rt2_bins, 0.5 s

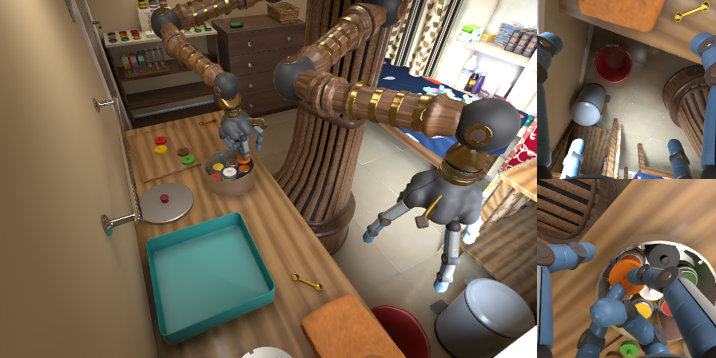R 496 11 118, -13 5 -99, 94 -31 -14, 19, tips 0 -64 179, 15 0 179, 0 -26 113, -14 0 179. L 557 675 283, 0 0 -100, 70 -71 0, 195, tips 0 110 179, 110 0 179, 0 -110 179, -110 0 179. Base. Camera 1065 709 798, -53 -52 -67, -71 71 1

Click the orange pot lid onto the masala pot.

0 128 128 89 128 128 129 230 128 128 128 128 128 128 128 128 128 128 128 128 128 128 128 128 128 128 0 128 128 128 128 128 128 128 128 128 128 128 128 128 128 128
